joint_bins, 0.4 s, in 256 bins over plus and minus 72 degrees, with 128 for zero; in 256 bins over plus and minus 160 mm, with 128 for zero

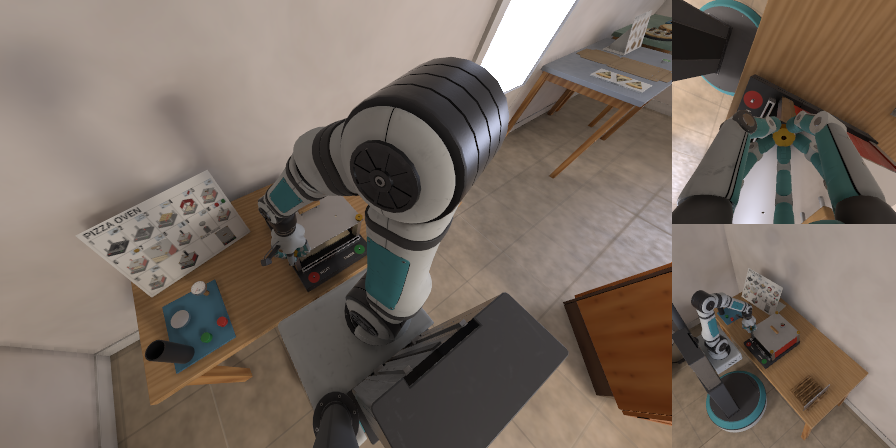R joints -16 0 143 0 37 41, 360 89 179, 0 0 -100, 91 -41 0, 22, tips 0 -20 146, 18 -6 145, 11 15 146, -11 15 146, -18 -6 145. Torso joints 710. Base. Camera 1 150 845, 48 -30 -83, -53 -85 0

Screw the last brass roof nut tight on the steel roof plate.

128 128 128 128 128 209 12 128 130 127 125 129 127 127 126 127 128 126 127 130 129 127 128 128 128 128
